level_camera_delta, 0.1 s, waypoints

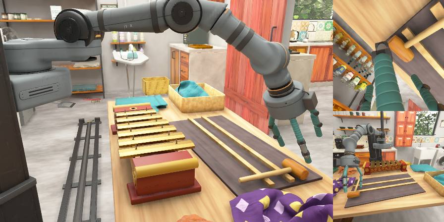R 395 338 681, 48 87 14, -83 50 -24, 105. Base. Camera 440, 0 32 95, 100 0 0

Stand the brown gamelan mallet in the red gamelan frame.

R506522500500500501500 B500500501
